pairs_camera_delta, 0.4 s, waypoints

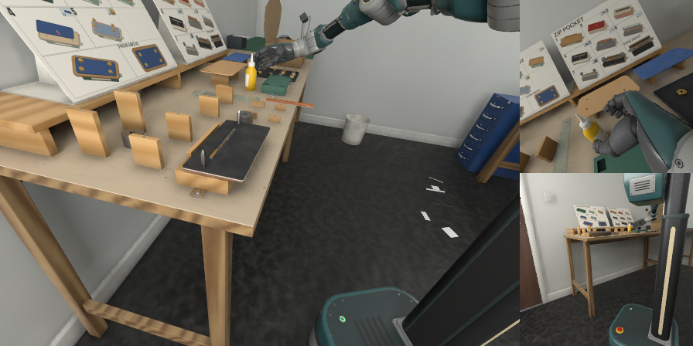R 6 -416 916, -65 71 -29, -72 -44 53, 57, tips 15 11 125, 21 83 126, 4 84 125, -12 84 122, -27 86 109. Base. Camera 1075, 8 -82 -57

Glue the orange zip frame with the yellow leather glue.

position x=-36 y=+46 z=-16 rotation rx=+0.1 ry=-0.6 rz=+0.0 grip=+1 thumb thumb_x=+0 thumb_y=+0 thumb_z=+0 index index_x=+0 index_y=+0 index_z=+0 middle middle_x=+0 middle_y=+0 middle_z=+0 ring ring_x=+0 ring_y=+0 ring_z=+0 | base forward=+0 left=+0 turn_left=+0.0
